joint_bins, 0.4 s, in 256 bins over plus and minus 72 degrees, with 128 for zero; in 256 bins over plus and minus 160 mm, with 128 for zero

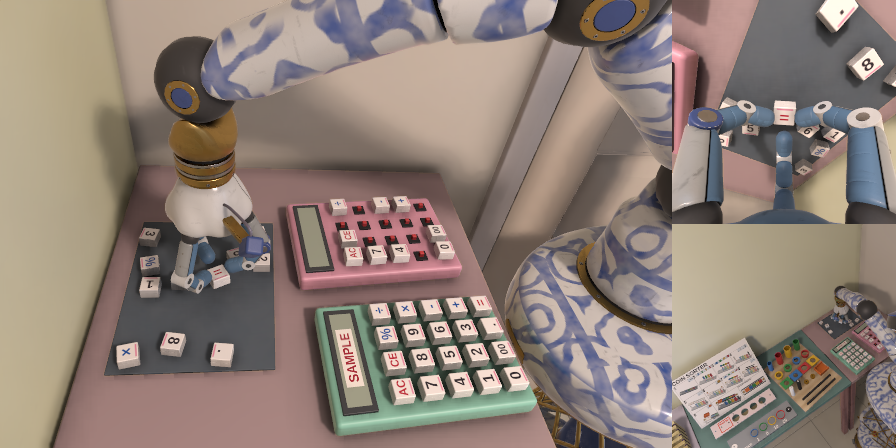R joints -11 47 -25 78 21 60 -19, 611 -42 36, -1 0 -100, 100 2 -1, 22, tips 0 -20 133, 17 11 133, -14 8 131. Torso joints 517. Base. Camera 561 385 505, -16 -73 -67, -99 11 11

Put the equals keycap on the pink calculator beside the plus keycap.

132 107 132 155 119 119 97 13 128 128 128 128 128 128 128 128 128 128 128 128 128
